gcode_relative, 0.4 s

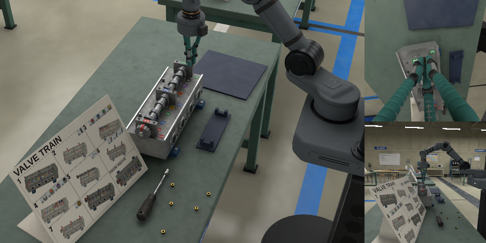R 615 -157 174, 0 0 -100, -83 -55 0, 9. Base. Camera 58 1404 1320, 27 -70 -66, -93 -36 1

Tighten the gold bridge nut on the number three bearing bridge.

G91 G1 X-0.7 Y0.5 Z0.1 A0.0 B-0.1 C-3.9 S0.0
